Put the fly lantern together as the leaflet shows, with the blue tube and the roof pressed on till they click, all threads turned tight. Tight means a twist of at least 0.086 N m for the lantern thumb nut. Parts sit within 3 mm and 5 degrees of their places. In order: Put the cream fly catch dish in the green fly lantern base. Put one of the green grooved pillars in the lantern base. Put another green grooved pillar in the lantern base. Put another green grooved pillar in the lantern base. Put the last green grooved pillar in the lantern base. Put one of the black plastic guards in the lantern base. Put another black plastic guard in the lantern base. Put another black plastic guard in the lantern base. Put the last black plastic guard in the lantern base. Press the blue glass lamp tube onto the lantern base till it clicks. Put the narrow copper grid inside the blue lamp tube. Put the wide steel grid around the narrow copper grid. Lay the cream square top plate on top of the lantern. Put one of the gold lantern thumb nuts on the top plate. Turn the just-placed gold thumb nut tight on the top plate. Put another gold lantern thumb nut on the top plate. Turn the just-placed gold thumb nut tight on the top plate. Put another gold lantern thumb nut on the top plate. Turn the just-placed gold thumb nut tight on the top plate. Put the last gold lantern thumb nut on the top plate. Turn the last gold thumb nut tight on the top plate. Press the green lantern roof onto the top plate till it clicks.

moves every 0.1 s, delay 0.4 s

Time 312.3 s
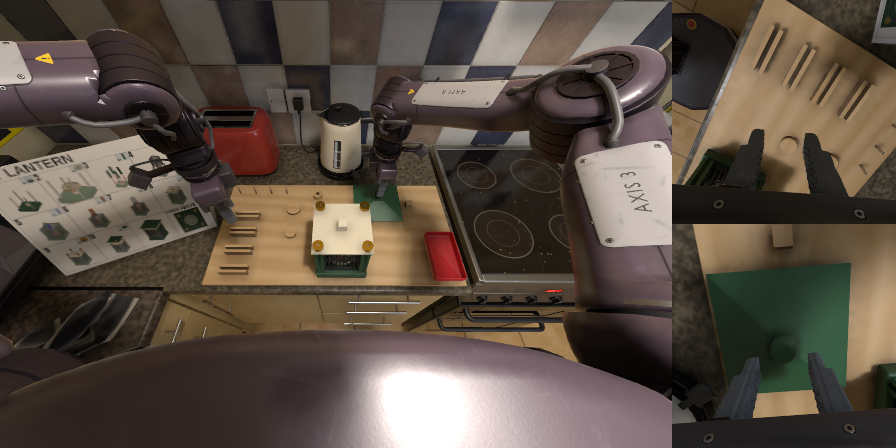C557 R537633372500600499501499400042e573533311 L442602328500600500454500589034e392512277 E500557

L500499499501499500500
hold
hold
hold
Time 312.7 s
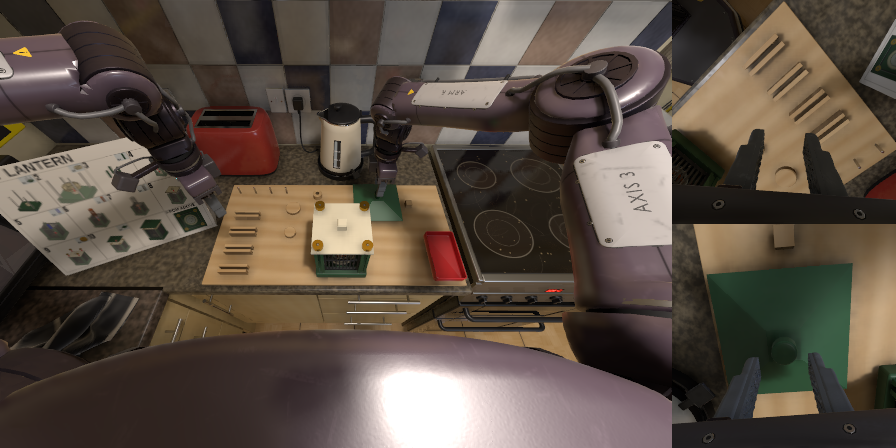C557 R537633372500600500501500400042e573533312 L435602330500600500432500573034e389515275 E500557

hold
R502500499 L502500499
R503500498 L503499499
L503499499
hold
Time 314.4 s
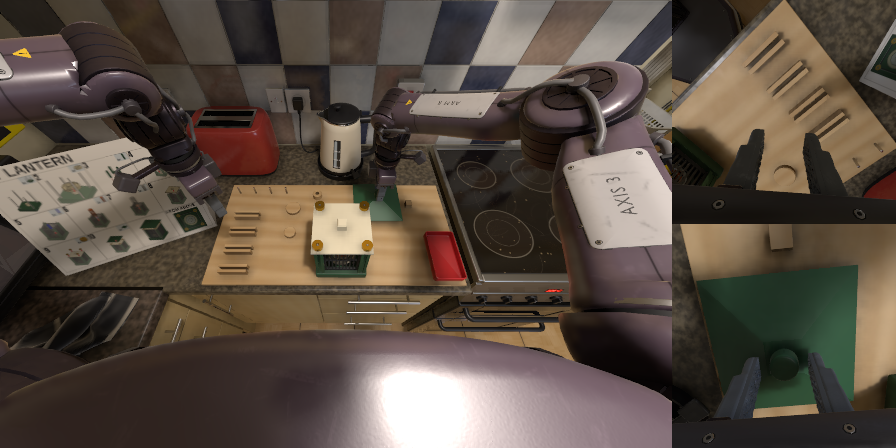C557 R538639372500600499498499400042e572537312 L435602331500600500432500573034e389515275 E500557

R501499498501500500473
hold
hold
hold
hold
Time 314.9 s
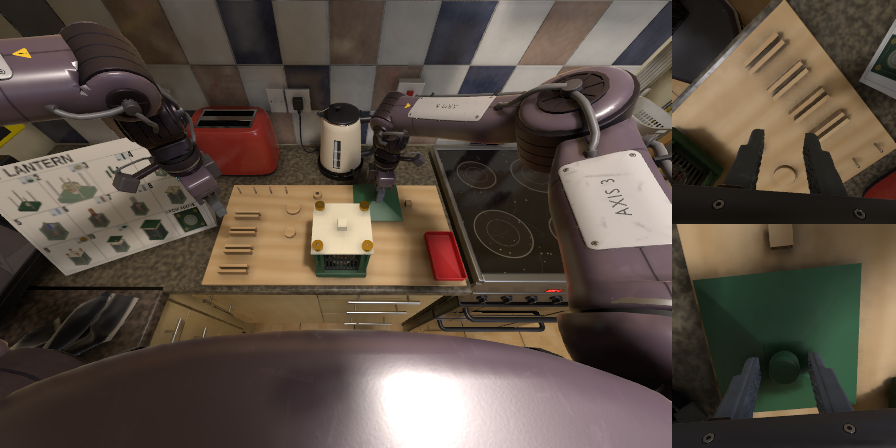C557 R538640372500600500498500400042e572538312 L435602331500600500432500573034e389515275 E500557

hold
hold
hold
R502494499
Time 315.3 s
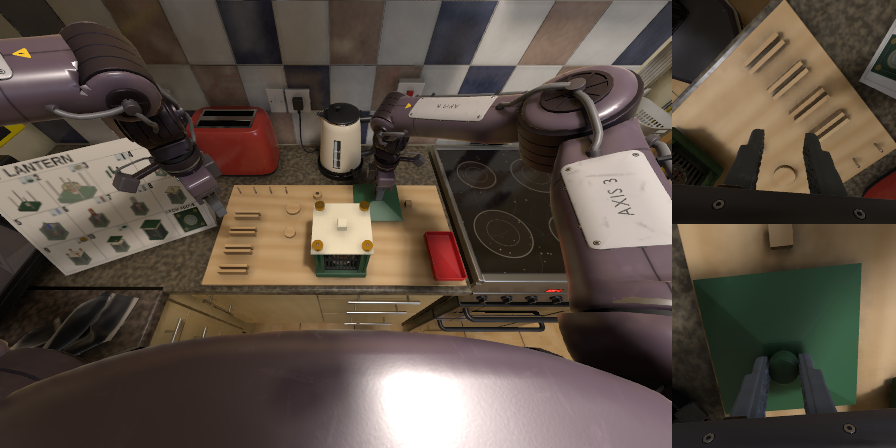C557 R538640372500600500498500400025e572538312 L435602331500600500432500573034e389515275 E500557

R501486499
R500474498
R500464497
R497455495
R494450492
R491449489
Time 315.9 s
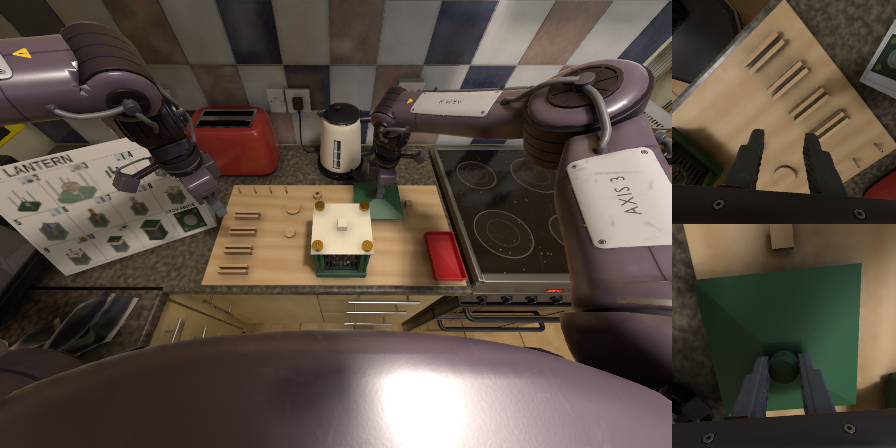C557 R538636372500600500498500400025e573536312 L435602330500600500432500573034e388515275 E500557

R488450486
R485452484e492472491
R483453482e487467488
R482454481e485466485
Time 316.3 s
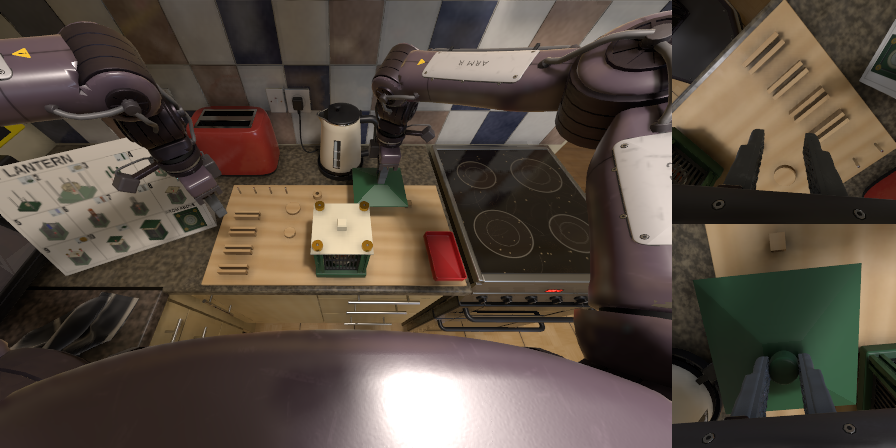C557 R535616370500600501498501400025e575526309 L435602330500600500432500573034e388515275 E500557

R480456478e486470485
R479464471e490473484
R478474464499499501500e496479485
R479488458e502485488
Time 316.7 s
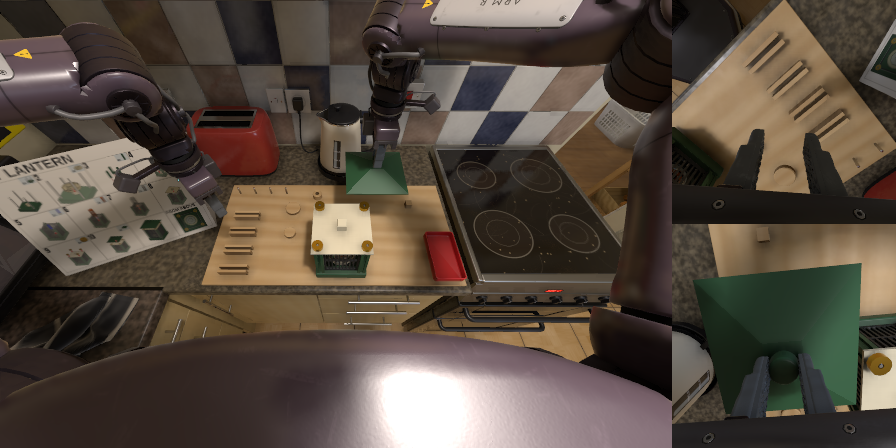C557 R528595363500600501498501400025e574513304 L435602331500600500432500573034e389515275 E500557

R480501454e504490491
R482512453500500500500e505498496
R483516455e505504502
R486517462e502506505
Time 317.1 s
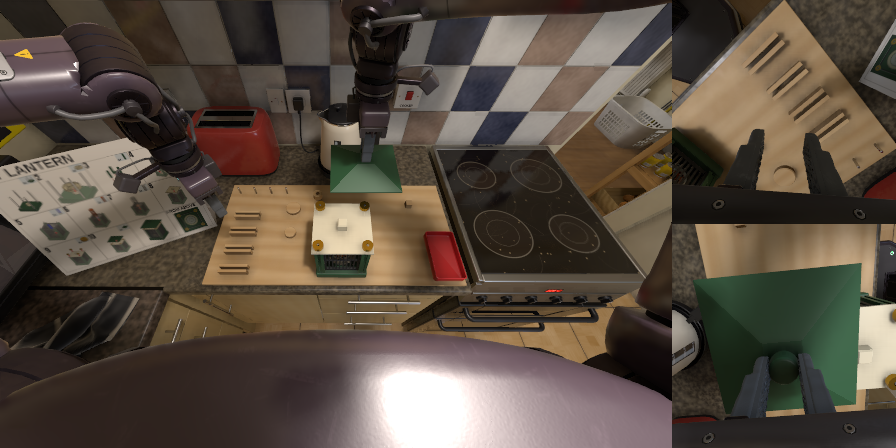C557 R518582350500600500499500400025e571500297 L435602331500600500432500573034e389515275 E500557

R489516471 L501499499
R494514482
R498511492
R500506496
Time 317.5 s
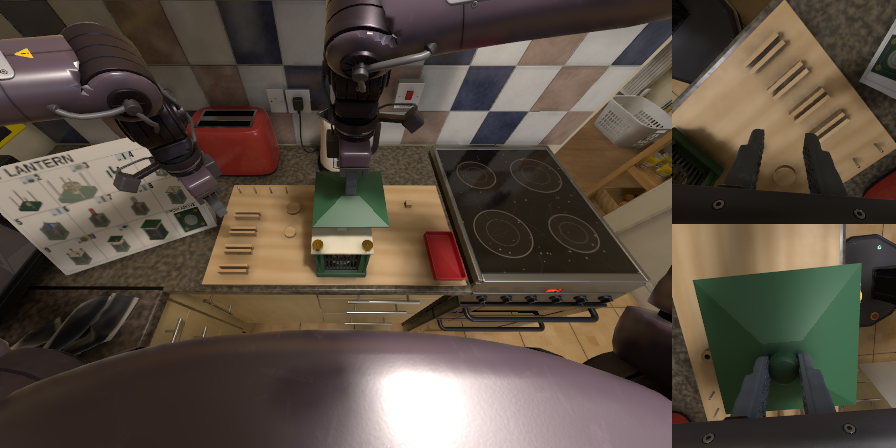C557 R509587331500600500499500400025e574498294 L435602331500600500432500573034e389515275 E500557

hold
hold
hold
R501499499
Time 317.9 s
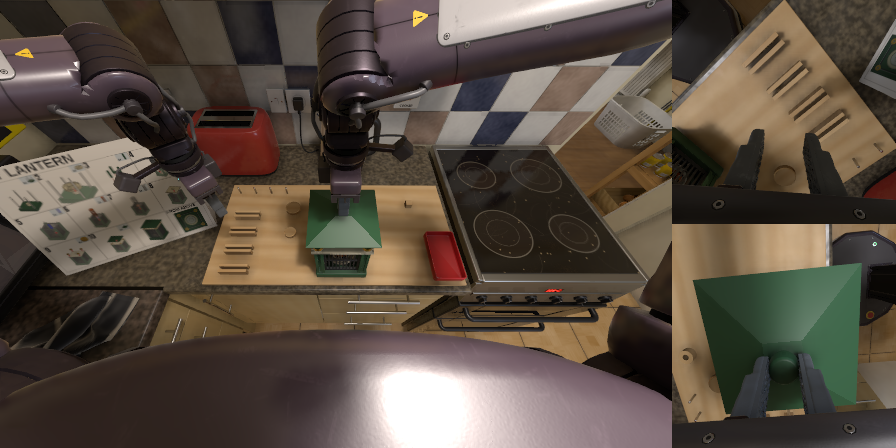C557 R507593324500600500499500400025e574501296 L435602331500600500432500573034e389515275 E500557

R501501499
R500503499501500499500
R500504499
R501504499
R502504499
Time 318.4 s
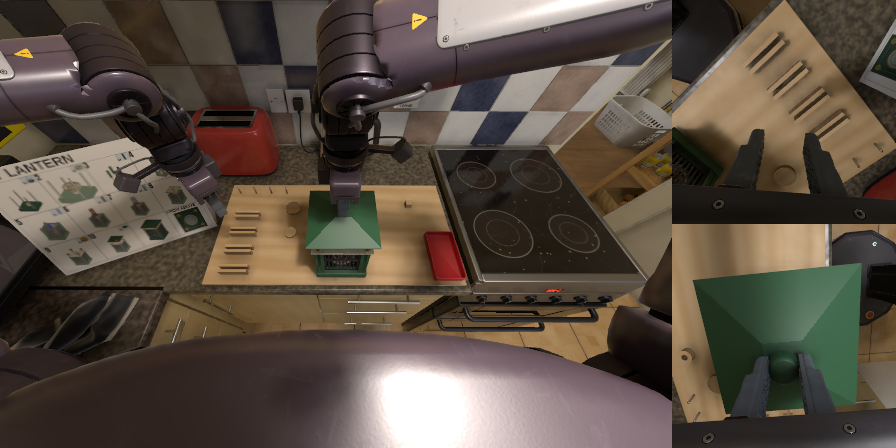C557 R507593324500600500499500400025e574501297 L435602331500600500432500573034e389515275 E500557

R502504499
R501504499
R501503500
R501503500
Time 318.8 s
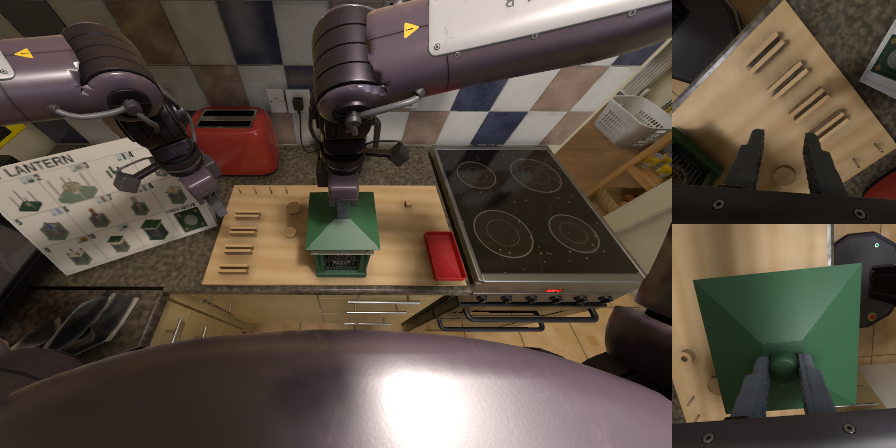C557 R506595324501600500499500400025e573502297 L435602331500600500432500573034e389515275 E500557

hold
R501499499500500500500
hold
hold
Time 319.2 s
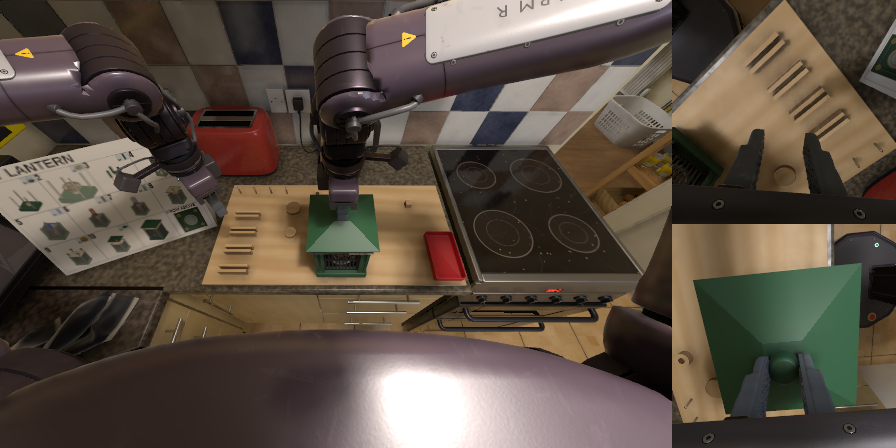C557 R506597324501600500499500400025e573503298 L435602331500600500432500573034e389515275 E500557

hold
hold
hold
R501502499
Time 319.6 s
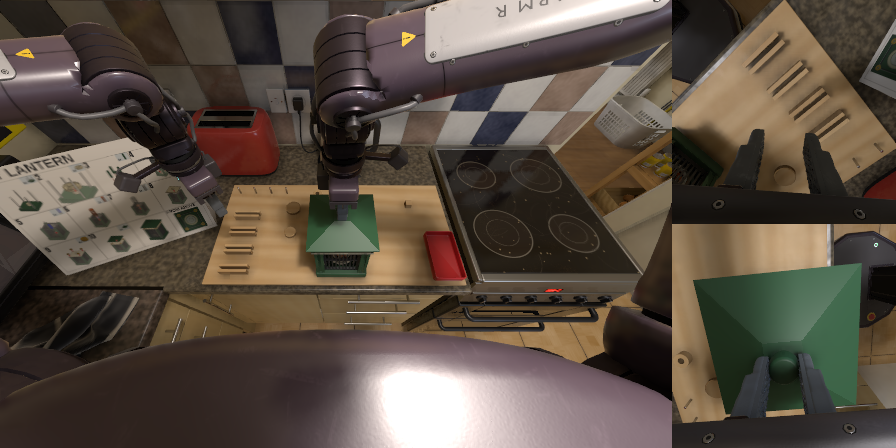C557 R506597324501600500499500400025e573503298 L435602331500600500432500573034e389515275 E500557

R501505499
R501507499
R501510499
hold
hold
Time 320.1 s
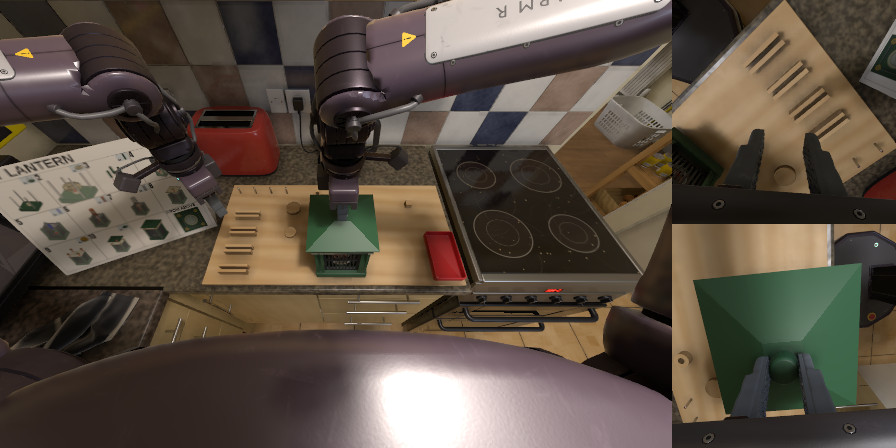C557 R506597324501600500499500400025e573503299 L435602331500600500432500573034e389515276 E500557

hold
R501506500
R501503500
R501500500
R501498500
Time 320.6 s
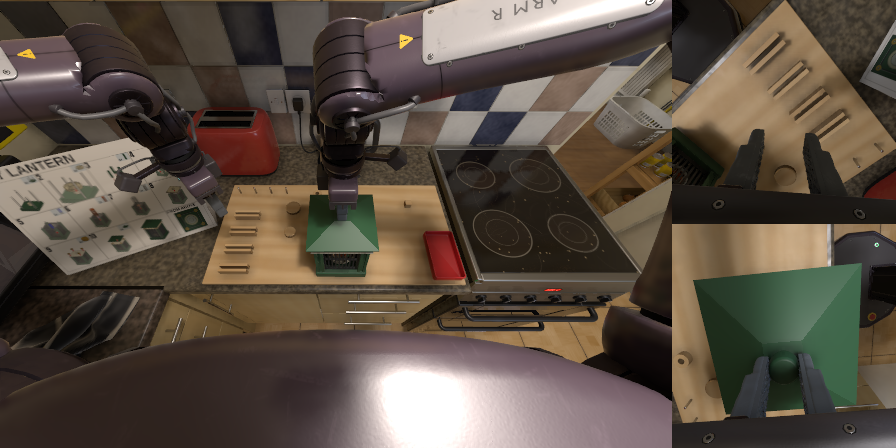C557 R506597325501600500499500400025e572503300 L435602331500600500432500573034e389515277 E500557

R501497500
hold
hold
R501499499500500500511
hold
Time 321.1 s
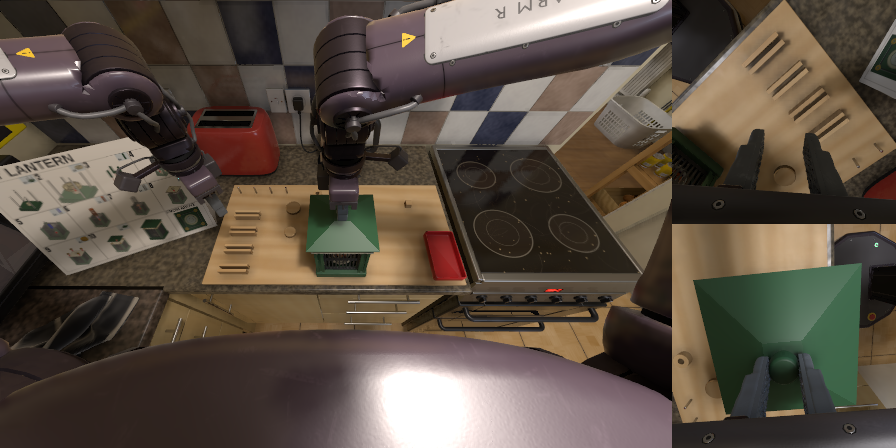C557 R506597324501600500499500400025e573503299 L435602331500600500432500573034e389515276 E500557

R501499500
hold
R501500499500500500500
hold
hold
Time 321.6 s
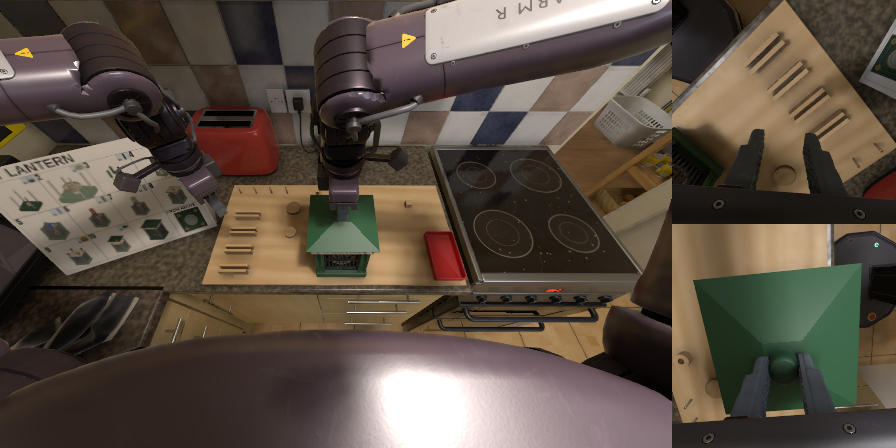C557 R506597324501600500499500400025e573503299 L435602331500600500432500573034e389515276 E500557

hold
hold
hold
R501494499
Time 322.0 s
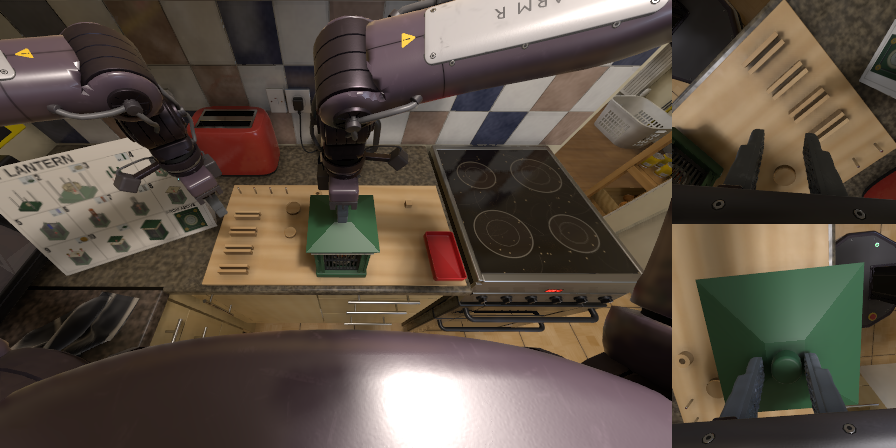C557 R506597324501600500499500400036e573503298 L435602331500600500432500573034e389515275 E500557

R502488499500500500540
R508484499500500500540
R516485499500500500540
R530492501500500500540e523496490
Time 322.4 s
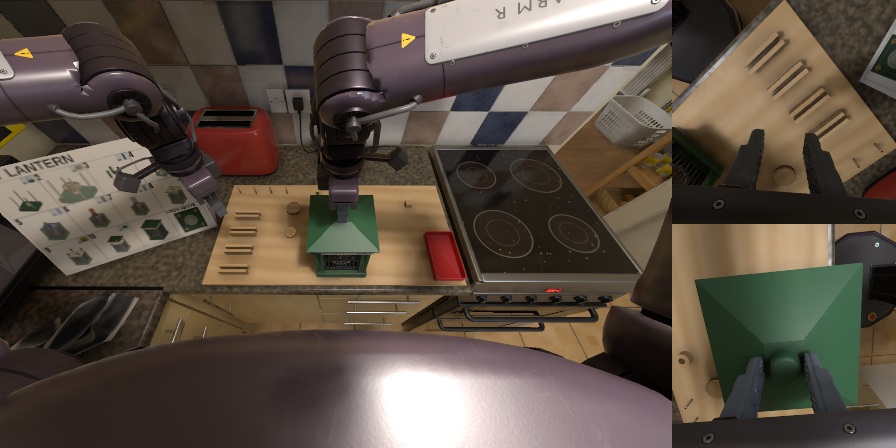C557 R506597324501600500499500400036e573503299 L435602331500600500432500573034e389515275 E500557

R543499503500500501532e532500488
R550505503e537504487
R553508503e536507486
R553509503e534509484
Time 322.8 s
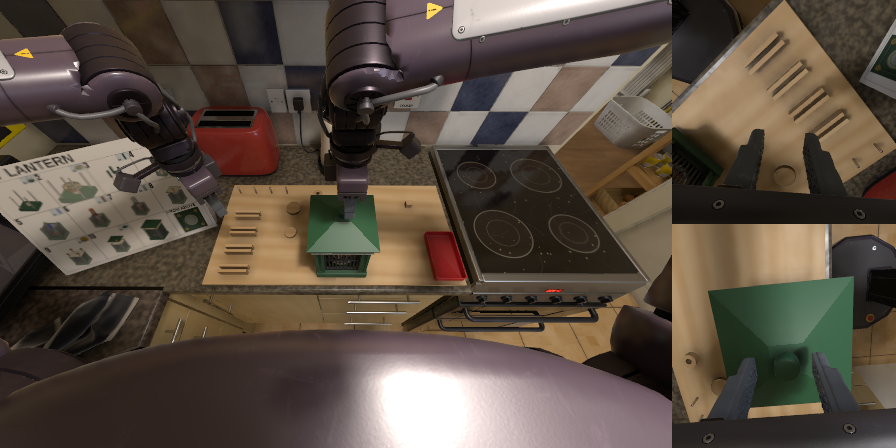C557 R511591325501600500499500400056e577501296 L435602331500600500432500573034e389515275 E500557

R552510504e533510483
R552510503
R553509503
R553509503
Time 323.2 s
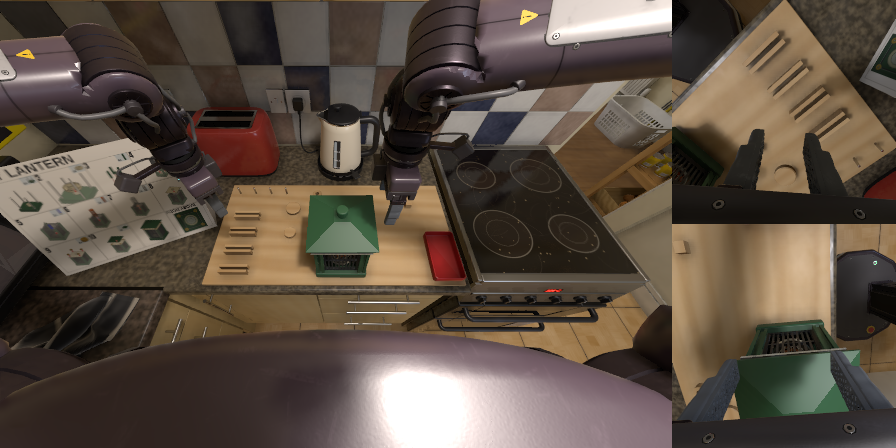C557 R533594326500600500499500400081e592502289 L435602331500600500432500573034e388515275 E500557

R552510503e522512482
R547509503e518510484
R539506503e514509487
R527504501500499499500
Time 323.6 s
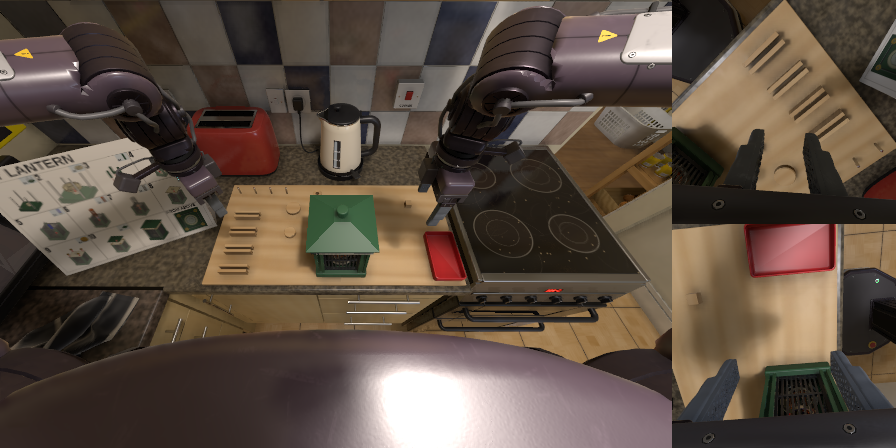C557 R556598328500600500499500400081e608508280 L435602331500600500432500573034e389515275 E500557

R516503500
R507501500
hold
hold
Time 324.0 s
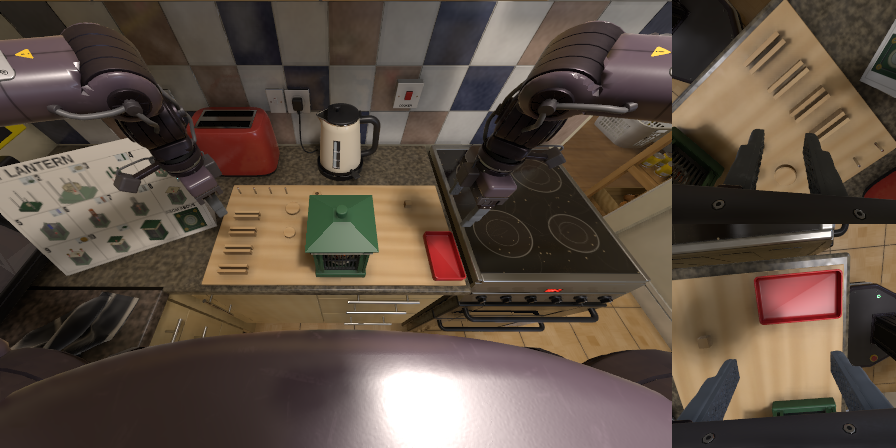C557 R575602330499600500499500400081e617513272 L435602331500600500432500573034e388515275 E500557

hold
hold
hold
R499499499
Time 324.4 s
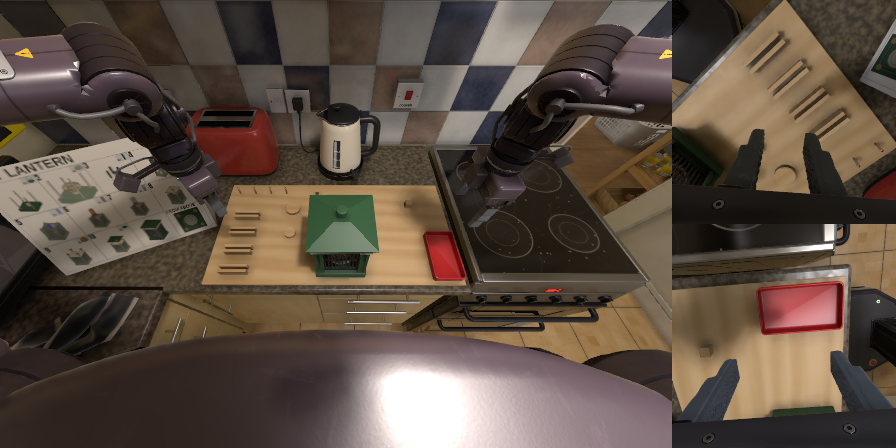C557 R578603330500600500500500400081e618514271 L435602331500600500432500573034e388515275 E500557

hold
hold
hold
hold
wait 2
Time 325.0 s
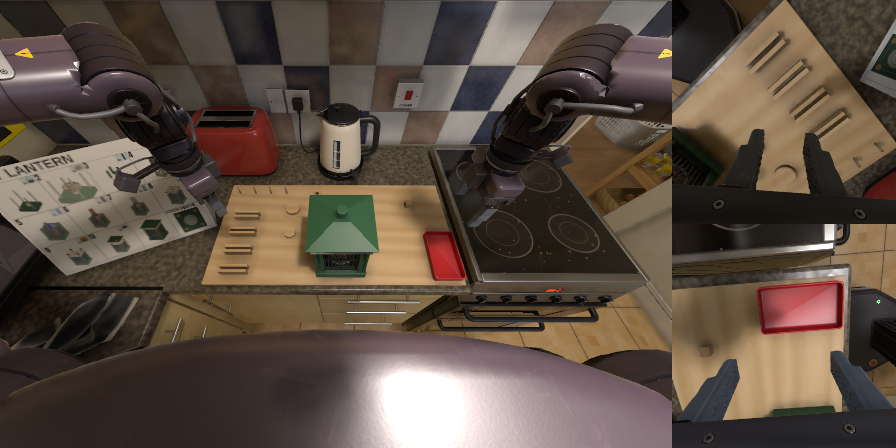C557 R578602330500600500500500400081e618514271 L435602331500600500432500573034e388515275 E500557

hold
hold
hold
hold
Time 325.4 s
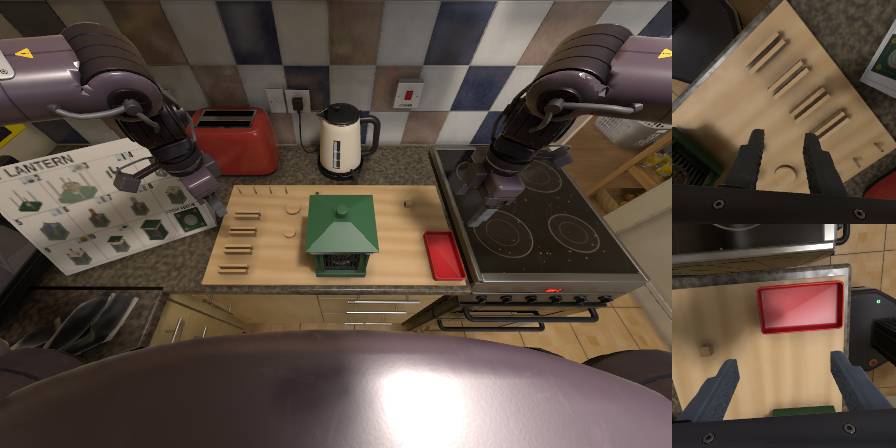C557 R578602330500600500500500400081e618514271 L435602331500600500432500573034e388515275 E500557

hold
hold
hold
hold
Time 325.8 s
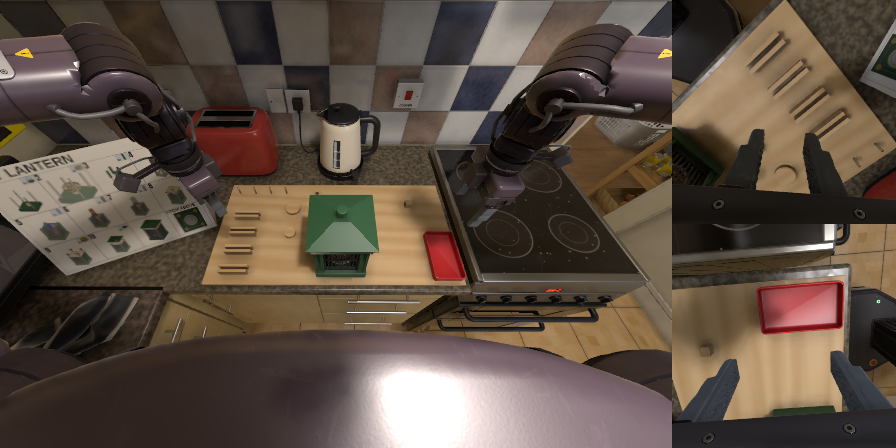C557 R578602330500600500500500400081e618514271 L435602331500600500432500573034e388515275 E500557

done
